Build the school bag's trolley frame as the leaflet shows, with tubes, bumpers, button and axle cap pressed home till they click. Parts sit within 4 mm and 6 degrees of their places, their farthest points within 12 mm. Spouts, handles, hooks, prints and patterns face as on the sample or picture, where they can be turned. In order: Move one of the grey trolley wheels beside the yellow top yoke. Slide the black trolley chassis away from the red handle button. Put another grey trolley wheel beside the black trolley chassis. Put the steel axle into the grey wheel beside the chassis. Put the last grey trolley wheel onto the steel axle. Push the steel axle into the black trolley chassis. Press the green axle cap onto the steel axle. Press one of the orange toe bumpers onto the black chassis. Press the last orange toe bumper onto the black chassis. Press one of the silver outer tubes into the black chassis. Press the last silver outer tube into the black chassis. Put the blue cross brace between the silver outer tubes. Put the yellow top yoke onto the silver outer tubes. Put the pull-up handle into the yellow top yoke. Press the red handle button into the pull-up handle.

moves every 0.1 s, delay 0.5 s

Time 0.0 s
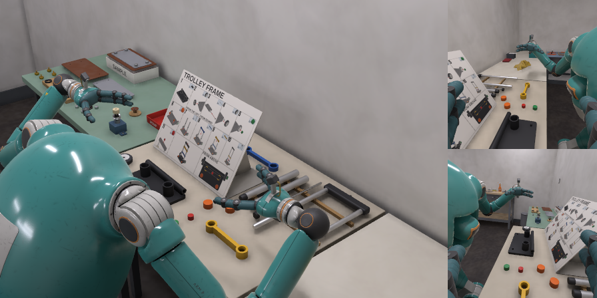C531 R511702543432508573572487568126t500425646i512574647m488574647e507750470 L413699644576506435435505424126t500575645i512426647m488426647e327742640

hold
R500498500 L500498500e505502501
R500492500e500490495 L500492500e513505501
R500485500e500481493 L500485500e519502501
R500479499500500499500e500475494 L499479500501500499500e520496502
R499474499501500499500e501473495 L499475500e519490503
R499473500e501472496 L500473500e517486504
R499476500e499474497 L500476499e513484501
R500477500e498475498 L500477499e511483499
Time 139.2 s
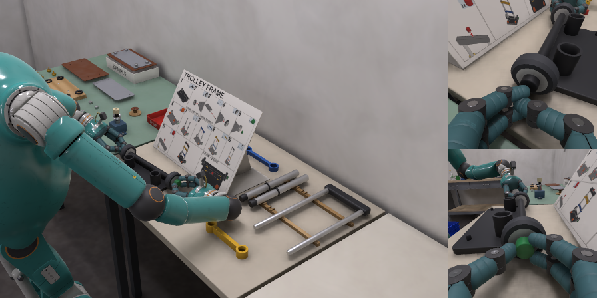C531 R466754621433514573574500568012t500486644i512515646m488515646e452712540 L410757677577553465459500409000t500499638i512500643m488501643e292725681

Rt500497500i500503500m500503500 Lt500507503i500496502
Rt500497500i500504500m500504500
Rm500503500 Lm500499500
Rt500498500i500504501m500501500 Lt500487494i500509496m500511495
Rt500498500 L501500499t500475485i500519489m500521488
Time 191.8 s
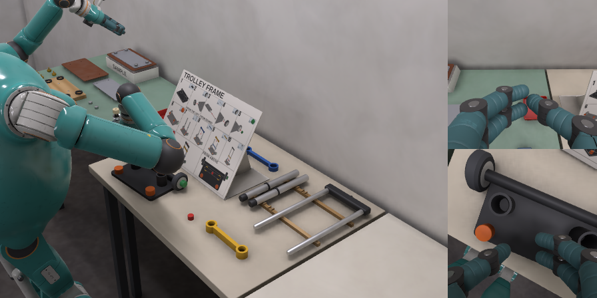C531 R432739637496599512593508463022t500481643i512520645m488520645e463694566 L408669738564564542555500417000t500513644i512499645m488499645e317683719

R544495481502511505500 Lt500505502i500496502m500496502
R539496482502509504500
R532497486501507503500 Li500498501m500498501
R521498491500505502500 Lt500496499i500503499m500503499
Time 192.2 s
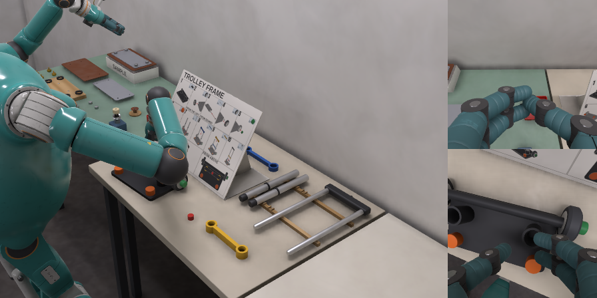C531 R452737628491598516585516449027t500478645i512521647m488522646e467691549 L408668738564564542555500417000t500509642i512502644m488502643e318683719

R508499496 Lt500490496i500508496m500508496
Lt500488495i500509496m500509496
R500500500 Li500507496m500507496
Lt500498499i500502499m500502499
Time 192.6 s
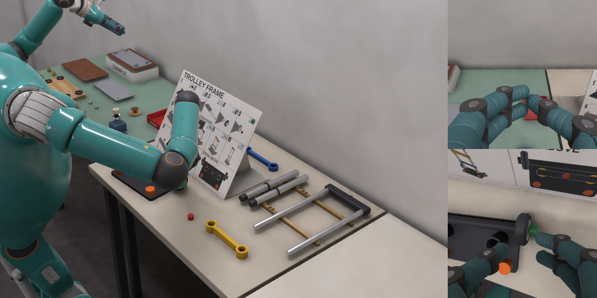C531 R470734621486597520575523438030t500476646i512523646m488523646e468686537 L408668738564564542555500417000t500513644i512499645m488499645e318683719

Lt500504501i500497501m500497501 B501499500
Lt500505502i500496502m500496502 B503494500
B506488500
Lt500500501i500500501m500500501 B509482500
Lt500493497i500506497m500506497 B512477500
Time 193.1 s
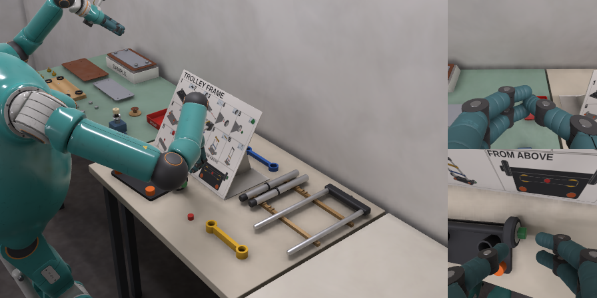C531 R473734619486597520573524436030t500476646i512523646m488523646e468685535 L408668738564564542555500417000t500509643i512502644m488502644e318683719

Lt500488494i500510495m500510495 B514473500
Li500508495m500508495 B516469500
Lt500494497i500504497m500504497 B517467500
Lt500501500i500499500m500499500 B517466500
